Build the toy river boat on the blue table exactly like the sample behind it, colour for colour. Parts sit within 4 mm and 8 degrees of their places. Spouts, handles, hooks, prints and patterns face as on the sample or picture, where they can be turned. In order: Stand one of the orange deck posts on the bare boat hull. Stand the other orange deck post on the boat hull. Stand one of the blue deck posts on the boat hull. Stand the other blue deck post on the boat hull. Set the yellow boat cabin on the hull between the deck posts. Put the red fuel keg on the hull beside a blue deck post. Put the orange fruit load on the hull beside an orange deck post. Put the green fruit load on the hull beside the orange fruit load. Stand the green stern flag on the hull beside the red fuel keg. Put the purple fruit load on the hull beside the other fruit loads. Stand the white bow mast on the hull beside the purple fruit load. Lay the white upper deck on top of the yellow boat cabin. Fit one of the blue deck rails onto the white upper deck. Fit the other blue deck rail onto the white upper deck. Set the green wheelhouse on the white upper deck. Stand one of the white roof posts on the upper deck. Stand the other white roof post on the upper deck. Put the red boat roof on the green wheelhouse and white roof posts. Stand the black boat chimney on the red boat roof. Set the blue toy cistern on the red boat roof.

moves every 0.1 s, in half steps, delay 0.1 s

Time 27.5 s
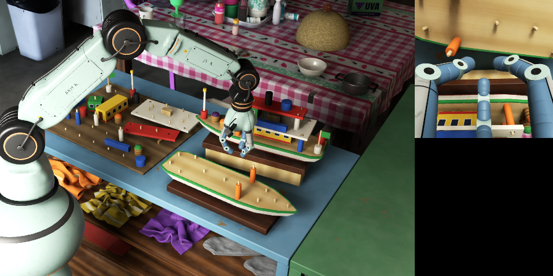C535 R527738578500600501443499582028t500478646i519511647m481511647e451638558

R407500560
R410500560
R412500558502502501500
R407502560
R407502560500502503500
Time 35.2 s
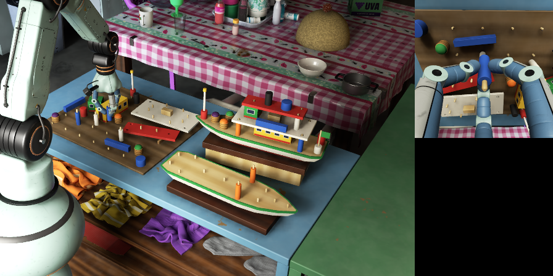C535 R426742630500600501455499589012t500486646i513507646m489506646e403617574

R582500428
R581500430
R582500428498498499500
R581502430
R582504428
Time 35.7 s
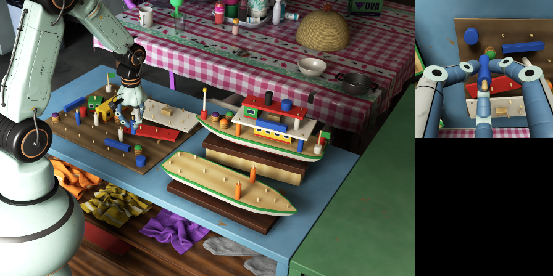C535 R448742610500600501454499589012t500486646i513507646m489506646e410616565

R582506428
R582506428
R582506431
R579508431
R571510437
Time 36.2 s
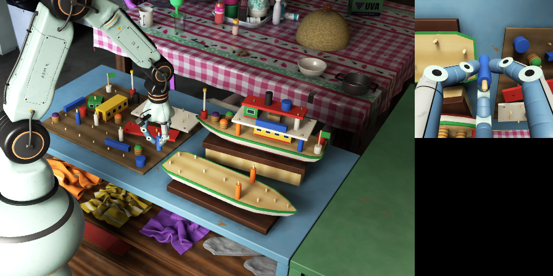C535 R471743591500600501454499589012t500486646i513507646m489506646e419618560

R560512447
R540518466
R524522481
R512514492
Ri490493495m511495494
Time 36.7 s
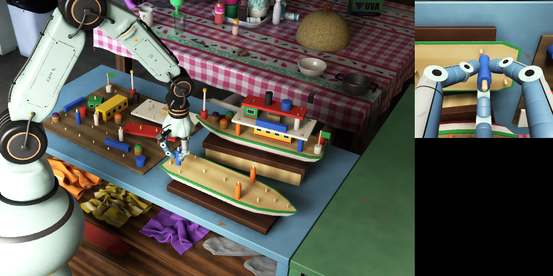C535 R485747578500600501454499589012t500486646i513507646m489506646e429621558

hold
hold
R498502499
R500506497
R500510497
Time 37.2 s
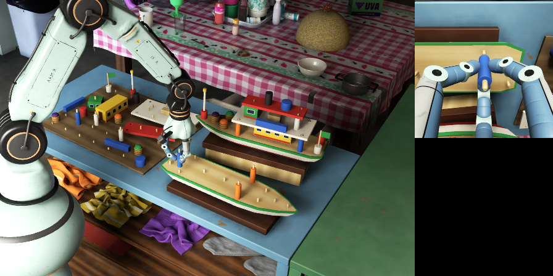C535 R485748578500600500454500589012t500486646i513507646m489506646e429622558

R500512497
R498510499502500501500
R500510500
R500510500
R500508500
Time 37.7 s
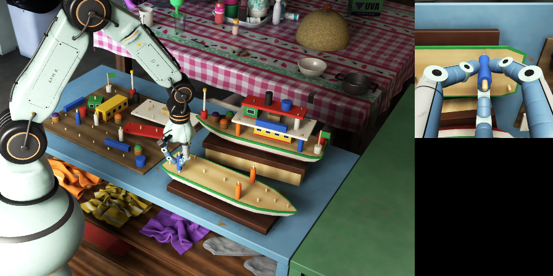C535 R485750577500600501454499589012t500486646i513507646m489506646e431623558

R500508500
R500510500
R500510500
R500510500
R500508500
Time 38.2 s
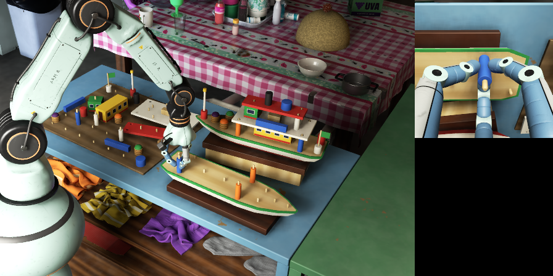C535 R485753577500600501454499589012t500486646i513507646m489506646e433624559

hold
hold
Rt500505498i492495496m508495496
Rt500502500i497498499m503498499
Rt500499500i501501500m499501500
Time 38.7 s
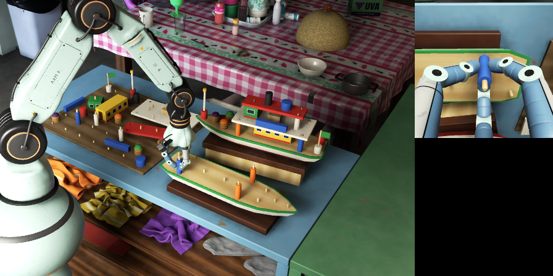C535 R485754577500600501454499589012t500486646i513507646m489506646e433624559

Rt500497500i503502500m497502500
Rt500496499
Ri502501500
Rt500499500m497502500
Rt500499501
R500496500
